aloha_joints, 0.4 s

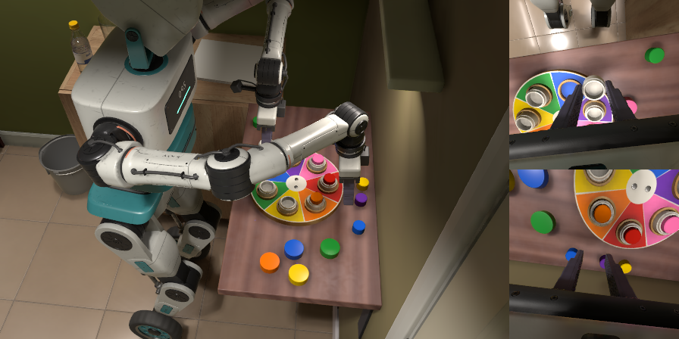R joints 106 11 -107 64 -74 80 -136, 587 -58 87, 13 2 -99, -11 99 0, 43. L joints 117 27 -109 119 109 -74 92, 346 79 67, -1 1 -100, -12 99 1, 45. Torso joints 356. Base. Camera 527 -854 1094, -14 62 -77, 97 22 0
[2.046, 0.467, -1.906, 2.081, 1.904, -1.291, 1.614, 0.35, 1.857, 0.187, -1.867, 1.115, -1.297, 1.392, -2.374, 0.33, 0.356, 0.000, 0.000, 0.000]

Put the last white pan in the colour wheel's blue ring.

[1.998, 0.305, -1.871, 1.918, 1.913, -1.293, 1.623, 0.29, 1.785, 0.211, -1.879, 0.960, -1.322, 1.372, -2.544, 0.39, 0.356, 0.000, 0.000, 0.000]
